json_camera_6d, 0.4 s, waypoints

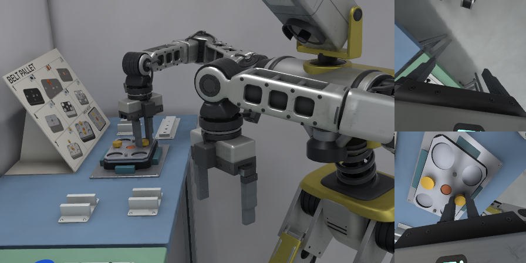R -143 25 1413, 5 95 32, 76 -25 60, 23. L 45 119 871, 5 95 32, 59 23 -78, 110. Base. Camera 1373, -5 -95 -32
{"right": {"position": [-0.143, 0.025, 1.413], "rotation": [-0.649, -0.212, 0.730, 0.759, -0.247, 0.603], "gripper": 0.023}, "left": {"position": [0.045, 0.119, 0.871], "rotation": [0.807, -0.229, 0.544, 0.588, 0.226, -0.777], "gripper": 0.110}, "base": [0.000, 0.000, 0.000]}

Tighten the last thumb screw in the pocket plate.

{"right": {"position": [-0.142, 0.026, 1.412], "rotation": [0.000, -0.317, 0.948, 0.999, -0.049, -0.016], "gripper": 0.016}, "left": {"position": [0.045, 0.119, 0.871], "rotation": [0.807, -0.228, 0.544, 0.588, 0.226, -0.777], "gripper": 0.110}, "base": [0.000, 0.000, 0.000]}
